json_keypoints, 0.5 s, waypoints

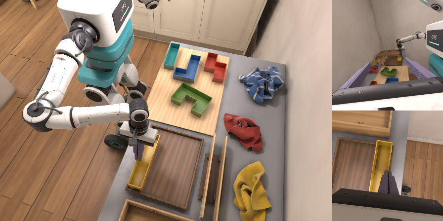R 356 -516 72, -1 -28 -96, -100 5 0, 3. L 371 192 334, 25 -96 -10, -97 -24 -7, 128. Base. Camera 539 -785 935, -13 50 -85, 97 25 0
{"right": {"points": [357.5, -482.5, 187.2, 367.2, -516.4, 71.9, 344.7, -515.4, 71.9]}, "left": {"points": [341.0, 307.3, 345.7, 299.0, 173.8, 328.6, 442.3, 209.4, 338.7]}, "base": [0.0, 0.0, 0.000]}

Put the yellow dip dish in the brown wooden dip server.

{"right": {"points": [356.6, -483.5, 163.0, 364.8, -517.3, 47.8, 344.8, -516.4, 47.8]}, "left": {"points": [340.9, 307.4, 345.7, 298.8, 174.0, 328.6, 442.1, 209.6, 338.7]}, "base": [-0.3, 0.0, 0.000]}
